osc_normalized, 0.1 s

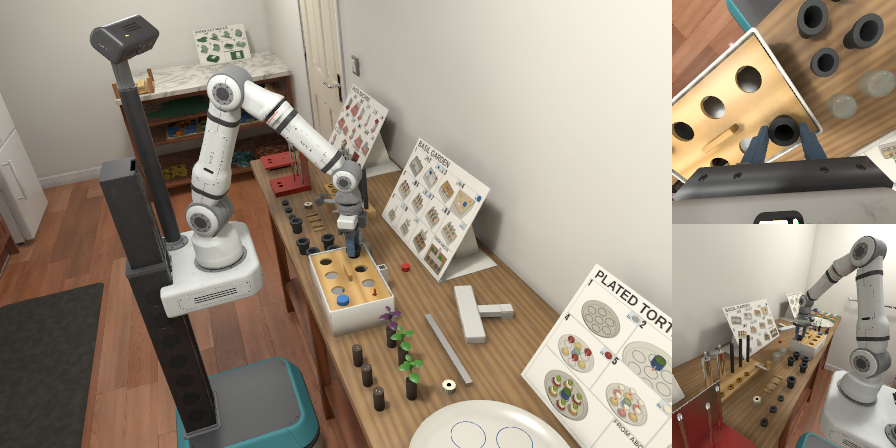R 428 -231 109, 0 0 -100, 55 83 0, 42. Base. Camera 87 -1404 920, 21 83 -51, 95 -30 -10

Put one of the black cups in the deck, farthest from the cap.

[0.000, 0.001, -0.021, 0.000, 0.000, 0.000, 0.41, 0.000, 0.000, 0.000]
